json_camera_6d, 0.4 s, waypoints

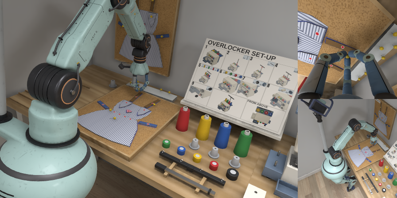R -55 -54 1354, -7 86 50, 52 -40 75, 7, tips 0 -10 146, 9 6 146, -11 7 146. Base. Camera 668, 9 -87 -49
{"arm": {"position": [-0.055, -0.054, 1.354], "rotation": [-0.848, -0.315, 0.425, 0.525, -0.396, 0.754], "gripper": 0.007, "thumb": [0.000, -0.010, 0.146], "index": [0.009, 0.006, 0.146], "middle": [-0.011, 0.007, 0.146]}, "base": [0.000, 0.000, 0.000]}

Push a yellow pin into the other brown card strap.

{"arm": {"position": [-0.030, -0.078, 1.407], "rotation": [-0.848, -0.318, 0.424, 0.524, -0.389, 0.758], "gripper": 0.000, "thumb": [0.000, -0.004, 0.142], "index": [-0.002, 0.001, 0.140], "middle": [0.001, 0.002, 0.140]}, "base": [-0.001, 0.000, 0.000]}
